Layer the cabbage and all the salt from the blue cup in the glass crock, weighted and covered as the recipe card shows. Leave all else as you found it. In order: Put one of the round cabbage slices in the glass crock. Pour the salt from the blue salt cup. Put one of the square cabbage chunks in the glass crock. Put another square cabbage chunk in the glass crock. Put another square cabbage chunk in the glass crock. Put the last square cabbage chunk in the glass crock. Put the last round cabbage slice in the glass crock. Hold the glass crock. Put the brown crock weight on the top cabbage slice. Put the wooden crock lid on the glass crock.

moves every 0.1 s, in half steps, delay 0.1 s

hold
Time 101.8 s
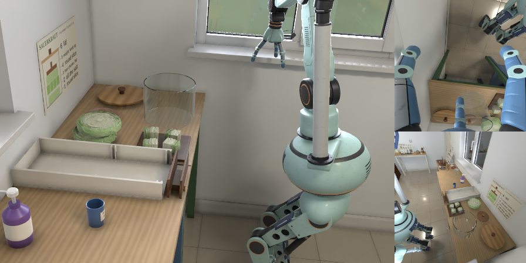C527 R596663750500600500456500410142t500418647i571541647m429541647e610568670

Rt500498499i502501499m498501499
Rt500490495i509505495m491505495
Rt500481488i518510489m482510489
Rt500477483i521512484m479512484
Rt500482485i517510486m483510486
hold
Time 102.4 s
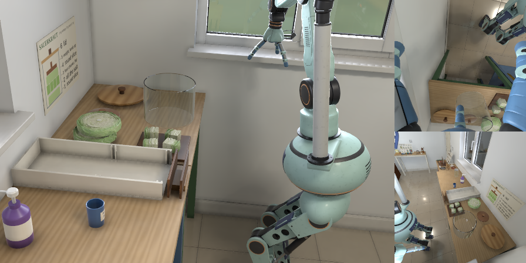C527 R596663750500600500456500410142t500394631i591552633m409552633e610568670

hold
hold
hold
B502502503
B507507510
B515514519
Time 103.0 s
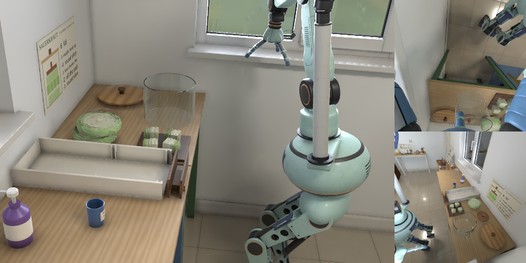C527 R594663750500600499457499410142t500391627i595555629m405555629e608568670

B522521529
B527527537
B530530542
B533533546
B534535548
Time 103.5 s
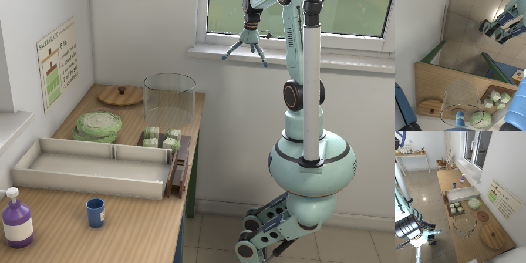C527 R560663737500600499471500404142t500391627i595555629m405555629e585568660

B534534547
B532532544
B529529541
B525525535
B519518526
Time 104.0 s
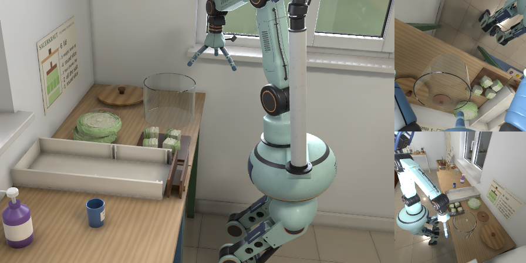C527 R526663719500600500486500401142t500391627i595555629m405555629e565568648

B512512517
hold
hold
hold
hold
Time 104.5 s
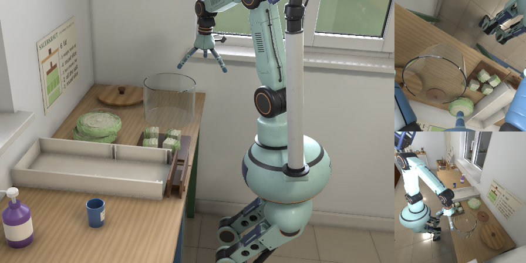C527 R518663713500600500490500401142t500391627i595555629m405555629e558568643

hold
hold
hold
R476500488
R445500473
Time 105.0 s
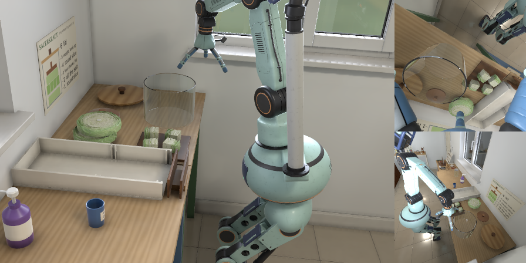C527 R518663713500600500490500401142t500391627i595555629m405555629e558568643

R417500461
R402500453
R389500446
R385500446
R381500445
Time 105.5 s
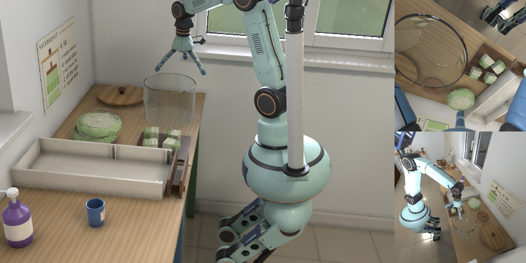C527 R492663701501600500490500401142t500391627i595555629m405555629e552570643

R381500445
R385506446
R387516446
R389534448
R393552449
